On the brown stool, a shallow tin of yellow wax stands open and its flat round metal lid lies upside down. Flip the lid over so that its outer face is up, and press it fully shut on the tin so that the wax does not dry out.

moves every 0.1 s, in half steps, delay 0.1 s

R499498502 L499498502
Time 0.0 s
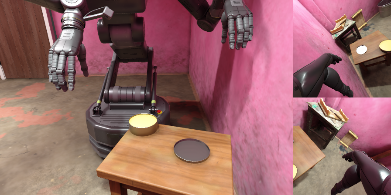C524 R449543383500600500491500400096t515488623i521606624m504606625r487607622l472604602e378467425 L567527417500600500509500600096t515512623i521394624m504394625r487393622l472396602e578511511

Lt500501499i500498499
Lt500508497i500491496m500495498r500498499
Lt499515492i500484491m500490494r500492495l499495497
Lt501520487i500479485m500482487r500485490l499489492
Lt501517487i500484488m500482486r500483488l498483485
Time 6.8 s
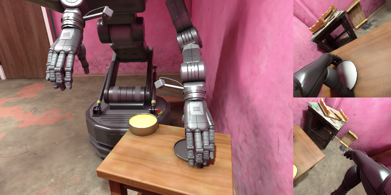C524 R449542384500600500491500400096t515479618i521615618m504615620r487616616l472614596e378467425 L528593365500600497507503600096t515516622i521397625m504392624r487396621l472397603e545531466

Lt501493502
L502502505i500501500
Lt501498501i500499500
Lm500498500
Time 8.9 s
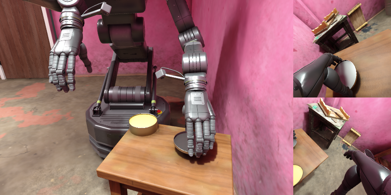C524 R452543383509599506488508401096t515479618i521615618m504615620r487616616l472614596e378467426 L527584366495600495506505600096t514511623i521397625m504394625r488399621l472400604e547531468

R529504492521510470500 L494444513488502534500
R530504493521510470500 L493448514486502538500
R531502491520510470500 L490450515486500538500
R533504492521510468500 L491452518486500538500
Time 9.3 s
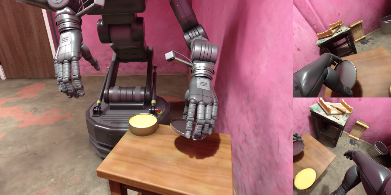C524 R459543382529594520485525404096t515479618i521615618m504615620r487616616l472614596e377471427 L525574368472595487505515599096t514511623i521397625m504394625r488399621l472400604e554530474

R532504489521510468500 L488454519485502539500
R532506489522510469500 L488458521485502539500
R533506492520510470500 L484460519486502538500
R533506492520510470500 L483464521486502538500
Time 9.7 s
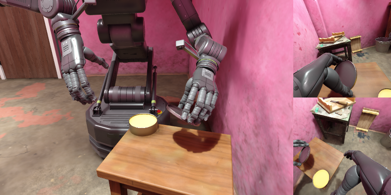C524 R467544380550581530486542410096t515479618i521615618m504615620r487616616l472614596e378477427 L522564371448583478500526597096t514511623i521397625m504394625r488399621l472400604e559528481

R533506492520510470500 L483466521486502538500
R533506492521510470500 L482470522488500538500
R534506495521510470500 L479472523487500540500
R534506495520510470500 L480474521485502539500
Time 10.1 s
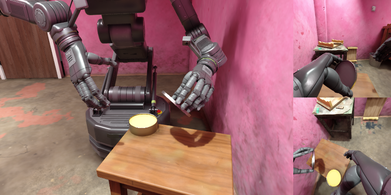C524 R474545378568564537491557418096t515479618i521615618m504615620r487616616l472614596e381483428 L518558375429564471493534594096t514511623i521397625m504394625r488399621l472400604e559529487

R531506495520510470500 L480476521485502539500
R532508498522510469500 L479478521486502538500t500503500i500494499m500505501r500499500l500501501
R532506498522510469500 L479482521486502538500i500494499
R525506499517508475500 L483486516488502530500i500494498
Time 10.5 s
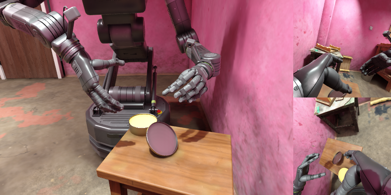C524 R482546377582542539499570428096t515479618i521615618m504615620r487616616l472614596e386492430 L514552379415540467484541590092t515505625i521401626m504397625r488398621l472400604e548534492

L491494509494500517500i500499500l500499499
hold
R499496502
Ll500501501
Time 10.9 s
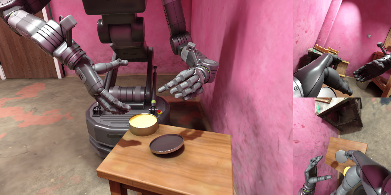C524 R484547377586533539503573432096t515479618i521615618m504615620r487616616l472614596e389496432 L512551380411529465479542588093t515507624i521399626m504399626r488398621l472400604e540536493

hold
Ll500501501
Ll500499499
hold
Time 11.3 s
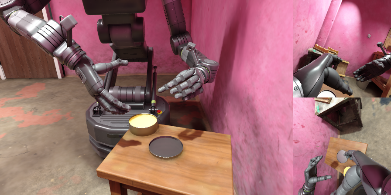C524 R484547377586533539503573432096t515479618i521615618m504615620r487616616l472614596e389496432 L512551380411530465480542588094t515507624i521398626m504399626r488398621l472400605e540536493

Lt500502500m500498500r500499500l500497499
L500498500500502496500t501507498i500494498m500493499r500493499l500495498
L499500497499506488500t500512495i500489495m500489496r500489497l500492495
L496502494500510478500
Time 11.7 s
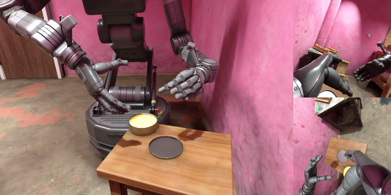C524 R484547377586533539503573432096t515479618i521615618m504615620r487616616l472614596e389496432 L512551380411531466481542589096t515511623i521395624m504394625r487394621l473398603e541536493

L496506491499514470500t500506497i500494497l500495497
L495508488499516466500t500501499i501494497
L495512488499516466500t501500500l499496497
L495514488500516464500l499496497
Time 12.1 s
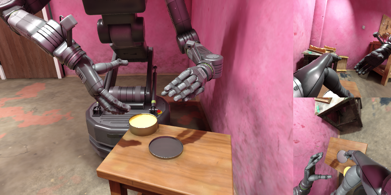C524 R484547377586533539503573432096t515479618i521615618m504615620r487616616l472614596e389496432 L512554378417549474499545589096t515519620i521391623m504388622r487387618l473393601e547534488

L495514488499516466500t500500499i500495497
L495514488500518464500
L494516490499518466500l499496497
L494518490499516466500
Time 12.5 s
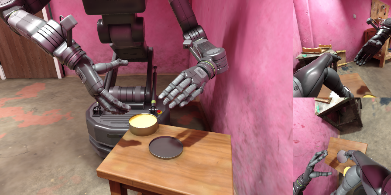C524 R484547377586533539503573432096t515479618i521615618m504615620r487616616l472614596e389496432 L511558376428567484520543588096t515518619i521390622m504388622r487387618l473393600e554531482

L494522490499516466500
L495522488500516464500
L494522490500516464500
L493522492499516466500l499497498
